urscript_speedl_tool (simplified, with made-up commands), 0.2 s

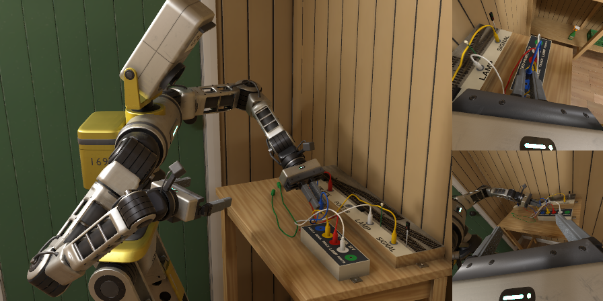R -62 593 1317, 61 18 77, 76 14 -64, 110. L 229 760 1595, 42 58 -70, -89 11 -45, 11. Base. Camera 872, -1 35 94, 100 3 0

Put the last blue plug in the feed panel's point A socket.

right: speedl(in_tool([0.000, 0.000, 0.000, 0.00, 0.00, 0.00]), a=5)
right: rq_move(0)
left: speedl(in_tool([-0.083, 0.007, 0.062, -0.27, 0.16, -0.26]), a=5)
left: rq_move(255)
set_base([0.000, 0.000, 0.00])
